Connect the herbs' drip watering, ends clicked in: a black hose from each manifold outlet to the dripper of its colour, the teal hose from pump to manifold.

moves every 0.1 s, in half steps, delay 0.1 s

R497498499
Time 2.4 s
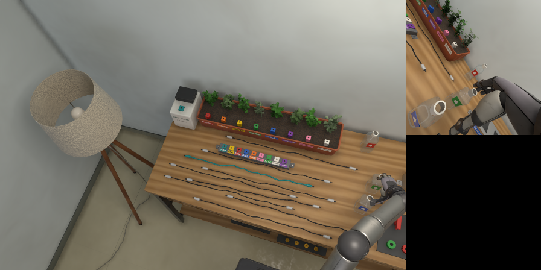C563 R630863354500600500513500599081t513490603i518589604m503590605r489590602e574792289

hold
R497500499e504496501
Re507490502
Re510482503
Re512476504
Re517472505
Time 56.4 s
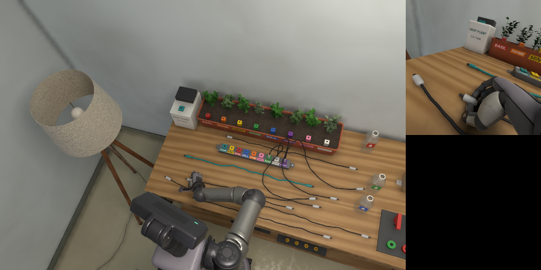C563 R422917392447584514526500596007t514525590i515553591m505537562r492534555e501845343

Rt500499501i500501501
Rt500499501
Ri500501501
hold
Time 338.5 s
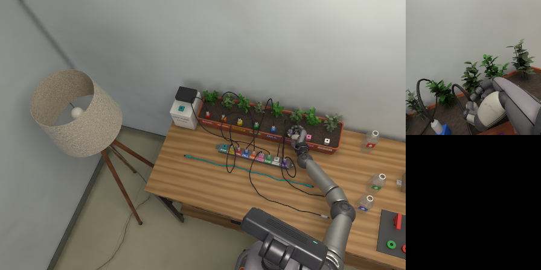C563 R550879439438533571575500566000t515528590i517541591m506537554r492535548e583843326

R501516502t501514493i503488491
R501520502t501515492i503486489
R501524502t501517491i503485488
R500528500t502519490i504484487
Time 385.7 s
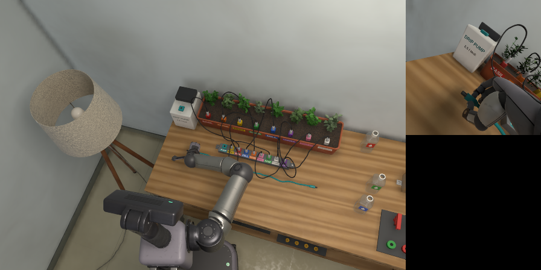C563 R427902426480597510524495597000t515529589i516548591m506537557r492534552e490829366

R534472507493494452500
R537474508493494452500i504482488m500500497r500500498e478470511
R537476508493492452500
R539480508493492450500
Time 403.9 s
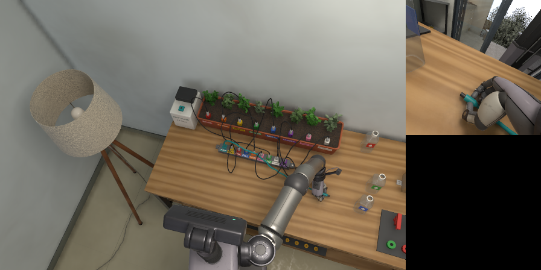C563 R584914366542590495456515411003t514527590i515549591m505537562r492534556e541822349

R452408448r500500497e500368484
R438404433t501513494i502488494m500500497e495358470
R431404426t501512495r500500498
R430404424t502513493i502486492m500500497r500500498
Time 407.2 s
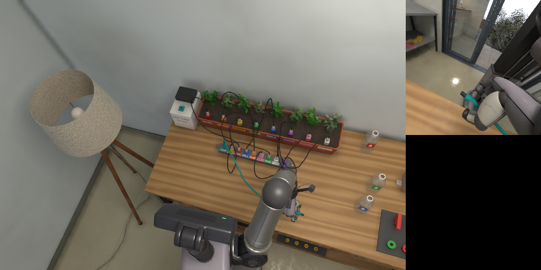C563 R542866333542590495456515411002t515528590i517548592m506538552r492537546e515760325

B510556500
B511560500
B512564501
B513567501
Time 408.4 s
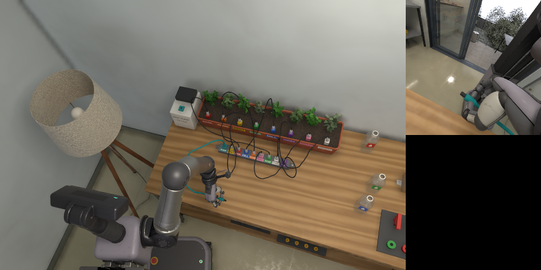C563 R463866351543590495457515411002t515528590i517548592m506538552r492537546e436760342

B506531501
B504522500
B502513500
hold
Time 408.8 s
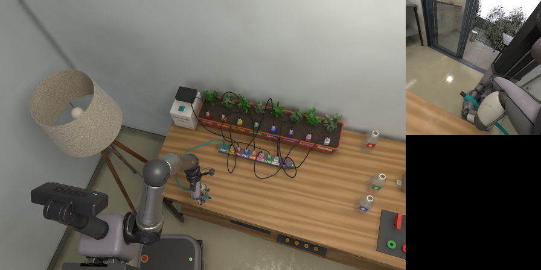C563 R449865354543590495457515411002t515528590i517548592m506538553r492537546e422760346

hold
hold
hold
hold
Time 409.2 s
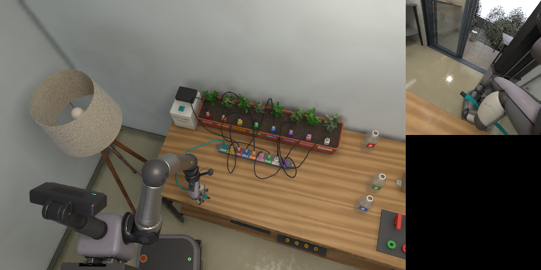C563 R449866354542590495457515411002t515528590i517548592m506538553r492537546e421760346

R487494522509508502500
R479490542517516504500
R470486565529522508500
R465484578533526509500
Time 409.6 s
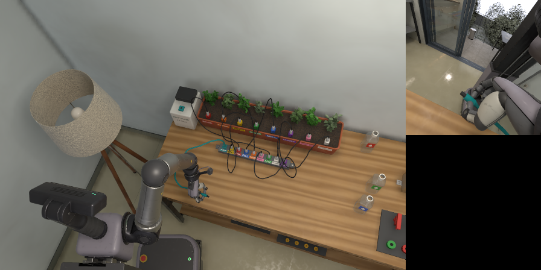C563 R447865357542591497454518413002t515528590i517548592m506538553r492537546e422760345

R460482585535528510500
R461482587537530510500
R461482587537530510500
R460482585537532510500
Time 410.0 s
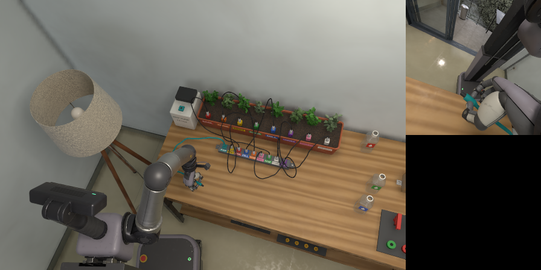C563 R441863371537592509440531426002t515528590i517548592m506538553r492537546e424759341

R460482585537532510500
R458482586537530510500e503500497
R459482588537530510500t502510495i501490493
R459482588537530510500t503509496i501491494
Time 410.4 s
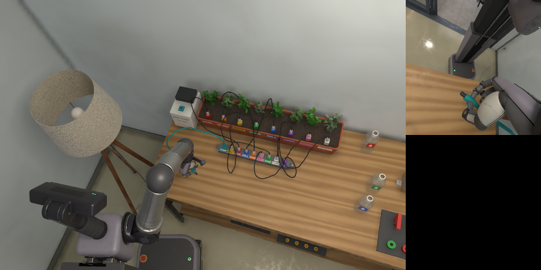C563 R435860386535591522426541446002t515528590i517548592m506538553r492537546e426759340

R459484588537530510500t502511495i501489493
R460484585537530510500t502513493i501487491
R460484585537530510500t502515492i501485490
R458484586537530510500t503517490i502484488
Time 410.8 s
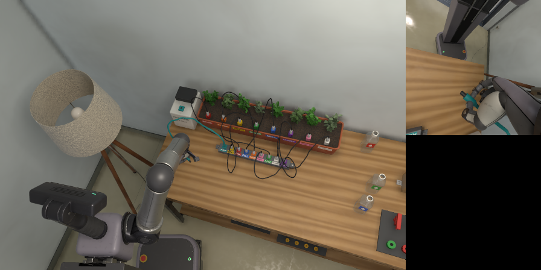C563 R429857401536587534417546469002t516528590i517548591m506538553r492537546e426759341

R458484586537530510500t503519489i503482487
R457484588537530510500i503483487
R458484586537530510500
R459484588539530509500
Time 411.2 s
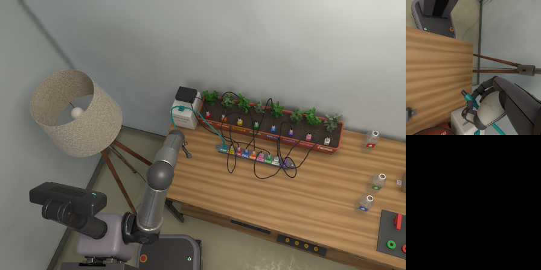C563 R422855416538580545411546494001t517529590i515548591m506538553r492537546e425761343

R461484587539530509500
R461486587539530509500
R465488586537530508500
R467490588537530508500
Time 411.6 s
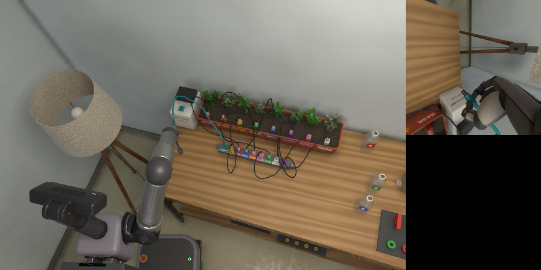C563 R416852431543572555410540520001t517529590i516548591m506538553r492537546e423763348

R471492589537530510500
R474494592537528510500
R481498593537530510500e490544554
R485500594539530509500e488552556
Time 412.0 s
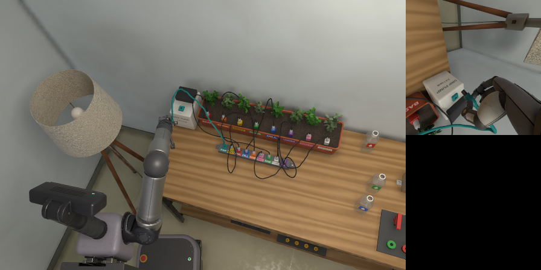C563 R412851446550562560414529542001t517529590i516548591m506538553r492537546e420767356

R493504594539530507500e489560558
R498508595537530508500
R504516596535528508500
R509524590533524509500t501518490
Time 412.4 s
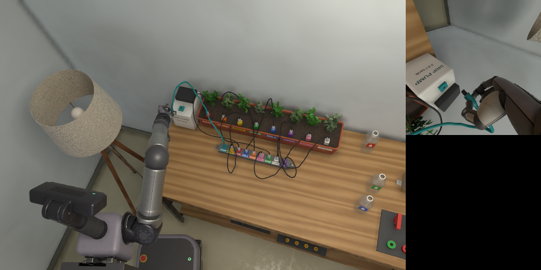C563 R411851463558551563422514561001t517529590i516548591m506538553r492537546e417776366

R517534574524518507500
R522540552515510503500
R517530529
R509516512t501516491i504484488
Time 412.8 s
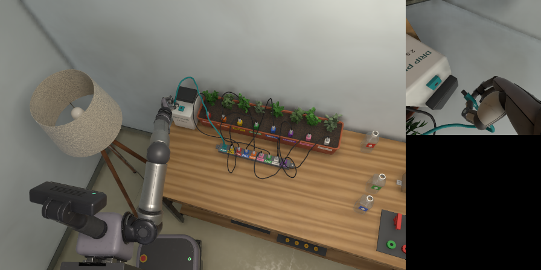C563 R414856476564545562430501571001t517529590i516548591m506538553r492537546e415789374

Rt500511495i502488492m500500499
Rt500507497i502492495
hold
Rt500507497
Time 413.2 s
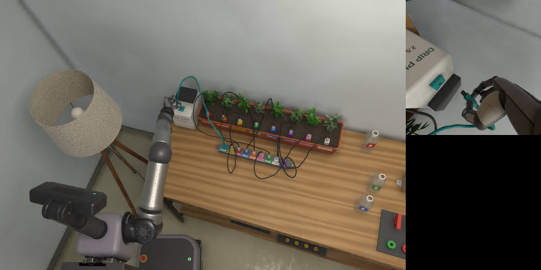C563 R415858478564544563430500571002t516529590i517548591m506538552r492537546e415792376

Ri500491494
hold
hold
hold
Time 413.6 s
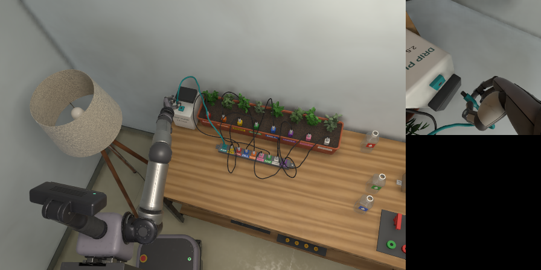C563 R415858478564544563430500571002t515528590i515548591m506538552r492537546e415792376

R499496496
hold
hold
hold
R500512498508500492500
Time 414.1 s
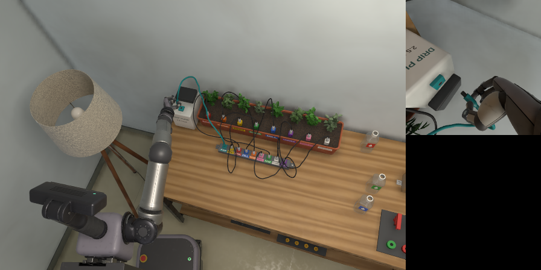C563 R415858478564544563430500571002t515528590i515548591m506538552r492537546e415792376

R502526500519500483500
R502540500525500476500
R502546501528500471500e495564522
R500544502527500473500
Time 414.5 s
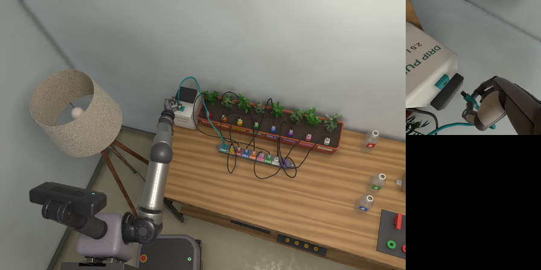C563 R416861478567534566430500572002t515528590i515548591m506538552r492537546e415796377

R500540500520500481500
R500526498514500489500
hold
R497504497
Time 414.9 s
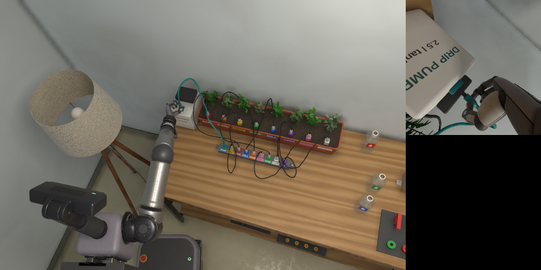C563 R417868478571517569430500572002t515528590i515548591m506538552r492537546e414805380

hold
R498498499
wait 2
R500500498
R500504498
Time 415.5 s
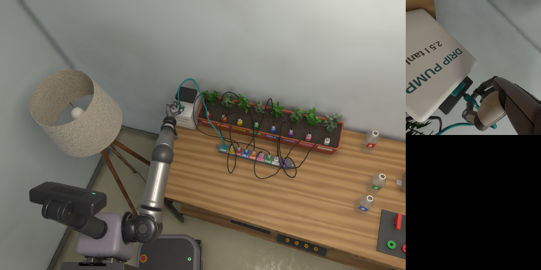C563 R417869478571516569430500572002t515528590i515548591m506538552r492537546e414806380

R500508498502500500500
R500510498
R498510499
R498508499
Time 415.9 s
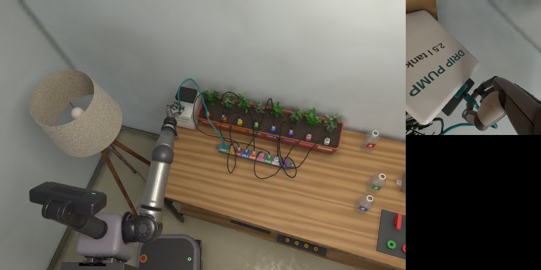C563 R417870478571515569430499572002t515528590i515548591m506538552r492537546e414808380

R500508498t501509497m500500501
R500510498t502511496i503489493
Rt502513494i503487491
Rt503514493i504485490
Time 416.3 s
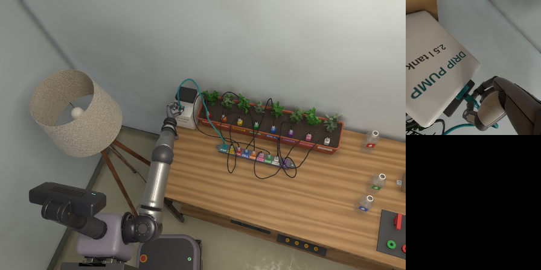C563 R417871478571515569430499572002t514529590i515548591m506538553r492537546e413809381

Rt503516492i504484488
Rt503518490i504482486
Rt504518490
hold
R500508498495500503500
R500510498488498509500
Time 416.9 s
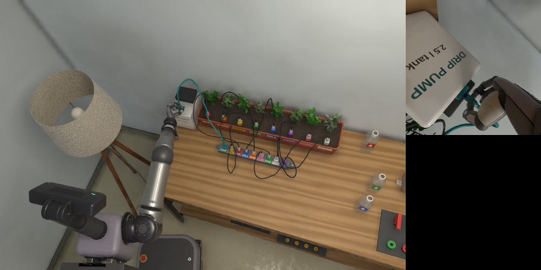C563 R417871478571515569430499572001t514529590i516548591m506538553r492537546e413809381

R501512498481498517500
R501514496478500520500
R501516496478500521500
R501520494478500521500
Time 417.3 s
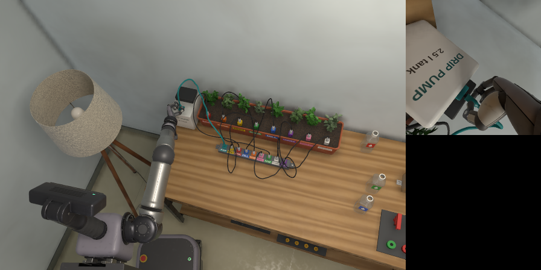C563 R417872478569527567430499572001t514529590i516548591m506538553r492537546e415807380

R503522493480500519500
R503528493
R502528491
hold
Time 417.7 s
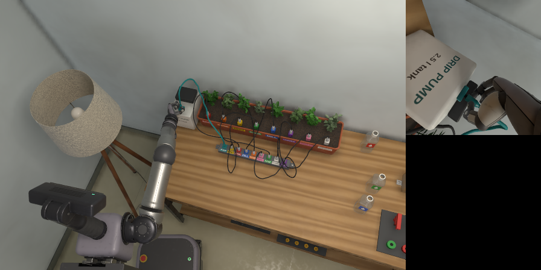C563 R417873478566538565431498572001t513530590i515549591m506538553r492537546e416805379

R500526492t504517489i504482487
hold
hold
hold
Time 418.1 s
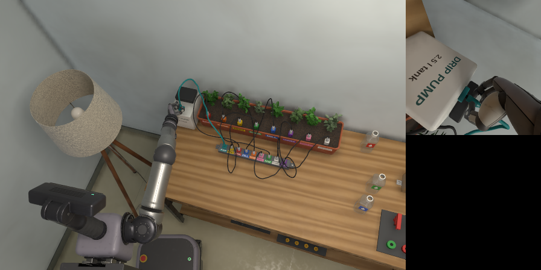C563 R417873478566539564431498572001t512530589i515550592m506538553r492537546e417805379

R501514496t503509496i502489495
R499506496t500499500i500499500
R500498498t500498500i500501500
R500490500t500497500i500502500
R500478502498500500500t500496500i500503499
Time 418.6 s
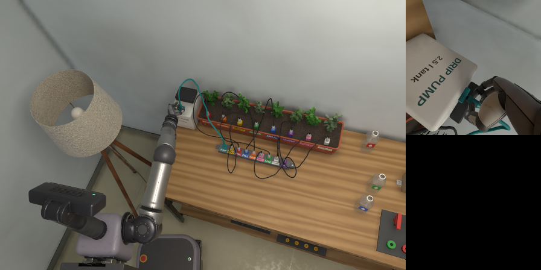C563 R417874478566540564430499572002t511529589i515551592m506538553r492537546e416805379

R500472502497500503500
R499470502
R499472502497498503500
R499478502
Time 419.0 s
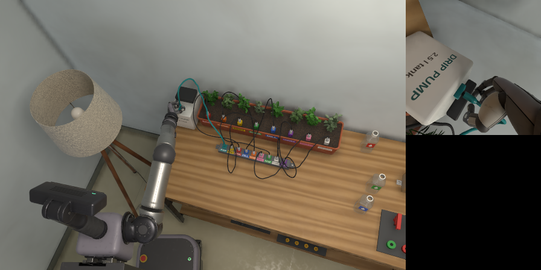C563 R418870478565542563430500572007t511526589i515554592m506538553r492537546e416802379

R500488500498500500500t502499501i500501500m500499503r500499503
R500492498m500500505r500499504
Rt502499501m500500505r500499504
Rm500500505r500499505
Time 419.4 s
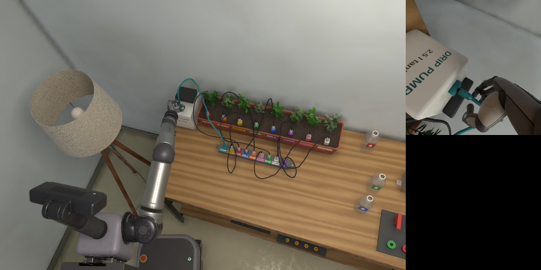C563 R418868479565543563430500572008t513525590i515555591m506537555r492536549e416800378

Rm500499504r500499504
R498498499m500499504r500499504
Rt501499500
R496498499
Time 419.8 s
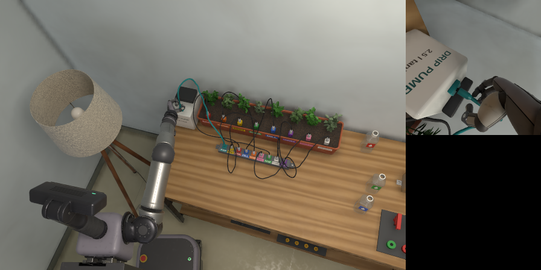C563 R418868479565543563430500572009t514525590i515555592m506536561r492534554e416800378

R494496501499500502500
R492496502
R494496501
hold
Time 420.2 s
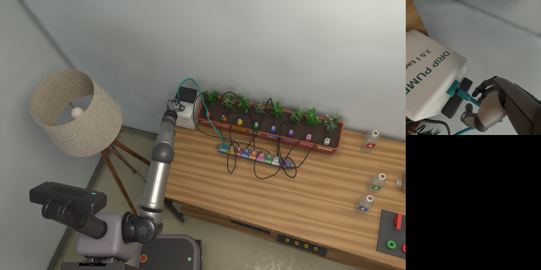C563 R417867479564544563430500572009t515524590i515555592m506536562r492534555e416800378

hold
Rt500504500i500496500
Rt500505500i500495500
hold
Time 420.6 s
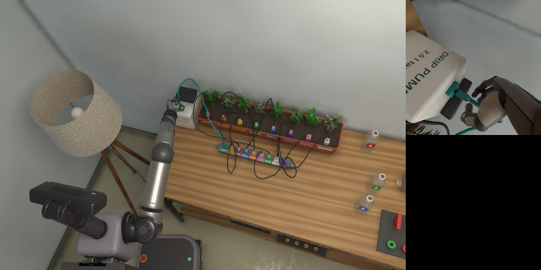C563 R417867480564544563430500572007t515525590i515553592m506536562r492534555e415800378

Ri501495500
Ri501495500
Rt500501500i501495500
Rt500503500i500495500
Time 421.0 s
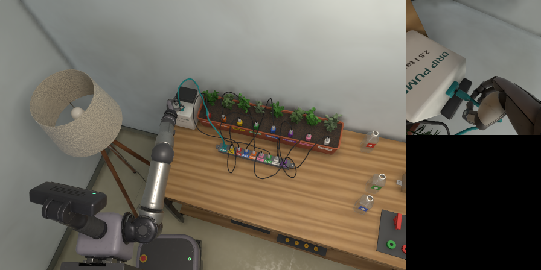C563 R417867479564544563430500572001t515528590i516547592m506536562r492534555e415800378

Rt500504500i500495499
Ri501495499
Rt500504498i501495497
Rt501511494i502488493m500500498r500500498
Rt503518489i504482487m500500497
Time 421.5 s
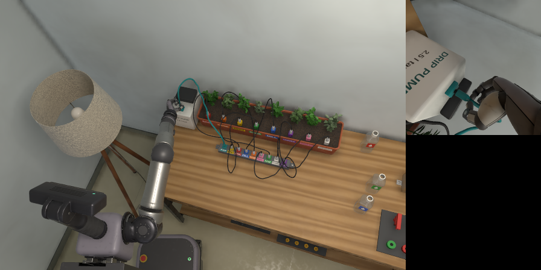C563 R417867480564544563430500572000t514529591i516546593m506536562r492534555e415800378

Rt503520487i504481485r500500498
Rt502516491i503485489m500500497r500500498
Rm500500497r500500498
Rt502517490i504483488r500500498
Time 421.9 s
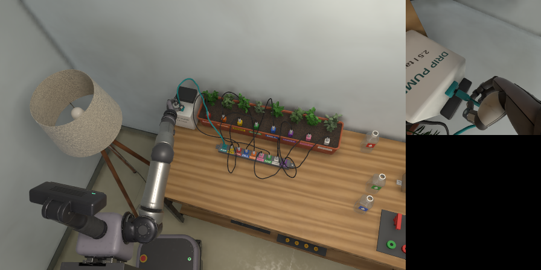C563 R417867480564544563430500572000t515530590i516545592m506536559r492534552e415800378

Rt502519488i504482486m500500497r500500498
Rr500500498
Rm500500497r500500498
Rr500501498
Rm500501498r500501498
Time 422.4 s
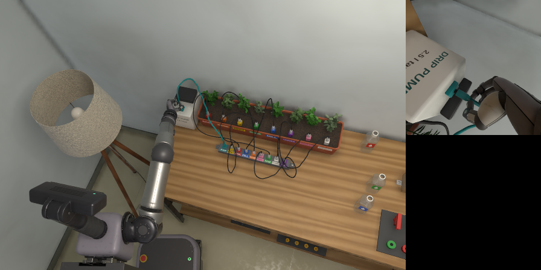C563 R417867480564544563430500572000t515530590i516545592m506536555r492534550e415800378

hold
Rr500501499
R500500498
R499506496
R501510496i504481486
R501514494t502518489
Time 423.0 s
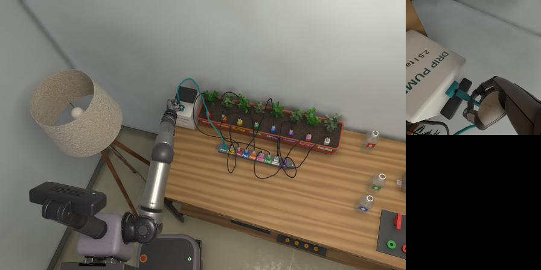C563 R417867480564544563430500572000t515530590i516546592m506537553r492536547e416800378

R501518494
R501524494
R501524496e507516503
R501524498e509516502
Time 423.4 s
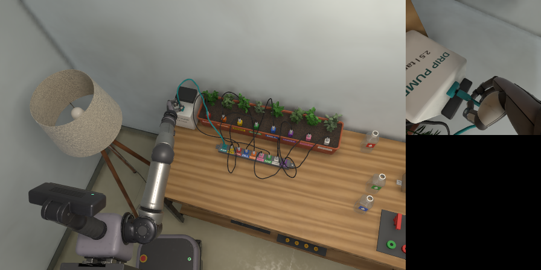C563 R417868479564543563430499572000t515530590i516546592m506537553r492536547e416801379

hold
hold
hold
R501526498
R501528496
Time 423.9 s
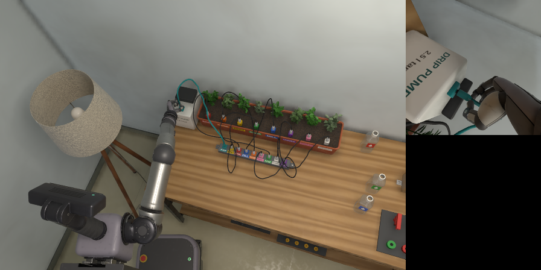C563 R417868479564543563430499572000t515530590i515546592m506537553r492536547e417801379

R503532495
R503534495
hold
hold
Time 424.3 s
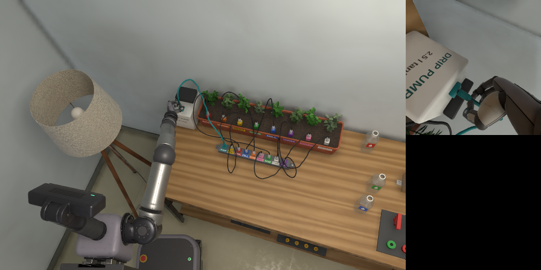C563 R417869479564543563430499572000t515530589i515546592m506537553r492536547e417802379

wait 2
R500516498t502516491i504483488
R500506498t501506497i502494494m500499504r500499503
R498500499t499495501i499508499m500500505r500498507
R495492495t499489502i498512499m500498507r500499506
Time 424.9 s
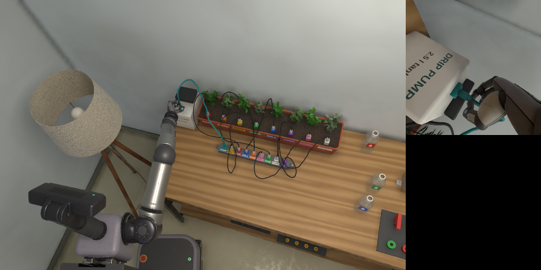C563 R417869479564544563430499572000t515530589i516547592m506537554r492536548e417802378

R479478482t499487503i498513500m500500506r500500505
R466454469t500492501i499508500r500500503
R452434452t500498499i500502500
R446420443
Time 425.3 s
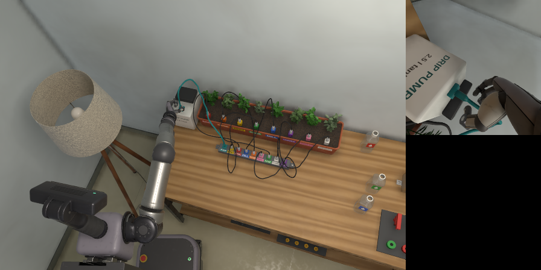C563 R415867477564545563430500572016t514519591i514560591m506536561r492534555e416797377

R445416431e482406457
R446418418e486406448
R451432403e491412445
R454448392e493420442
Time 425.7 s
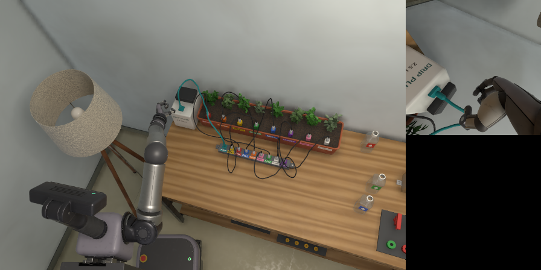C563 R406854467564544563430500571015t514520590i514559591m506537562r492534556e413782371

R457464385e493430444
R458472380e494440446
R460476380e491444445
R462478382e489450445
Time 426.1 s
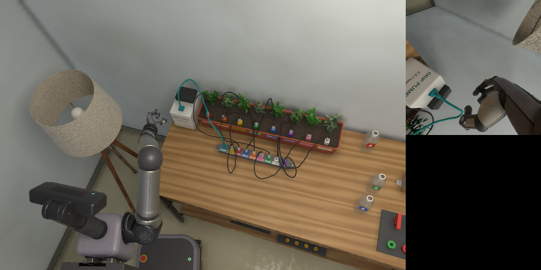C563 R399847448564544563430500571015t514520590i514559591m506537562r492534556e412770362

R465480395e487458452
R471484412e488466460
R480490443e492478473
R489494470e495490487
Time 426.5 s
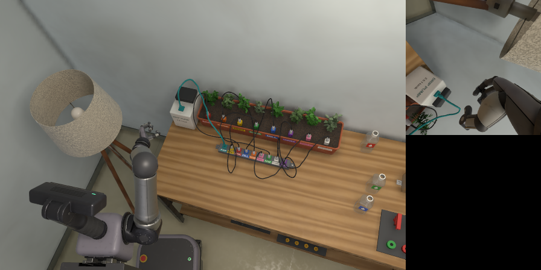C563 R393843431564544563430500571015t514520590i514559591m506537562r492534556e411762353

hold
hold
R498500500
hold
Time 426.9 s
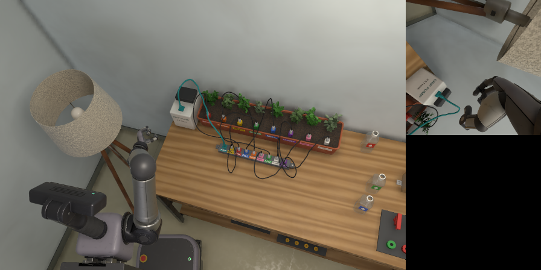C563 R392843427564544563430500572015t514520590i514559591m506537562r492534556e410761351

hold
hold
R498500500
hold
